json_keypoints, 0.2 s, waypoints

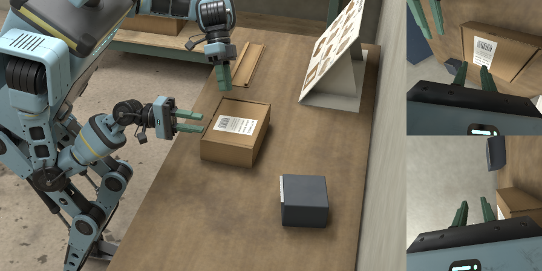R 504 -155 146, 100 -4 6, 6 -3 -100, 30. L 537 -3 176, 32 -50 -81, 18 87 -47, 30. Base. Camera 915 -1448 1119, -24 77 -60, 96 29 0
{"right": {"points": [384.7, -149.7, 138.7, 502.8, -153.9, 171.1, 505.9, -155.2, 121.6]}, "left": {"points": [498.4, 57.0, 273.0, 541.3, 18.6, 164.7, 532.2, -24.7, 188.0]}, "base": [0.0, 0.0, 0.000]}

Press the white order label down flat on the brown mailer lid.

{"right": {"points": [384.0, -150.9, 139.5, 502.4, -154.2, 170.9, 505.1, -155.4, 121.3]}, "left": {"points": [495.0, 74.6, 291.1, 537.7, 36.3, 182.7, 528.6, -7.0, 206.0]}, "base": [0.1, 0.4, 0.000]}
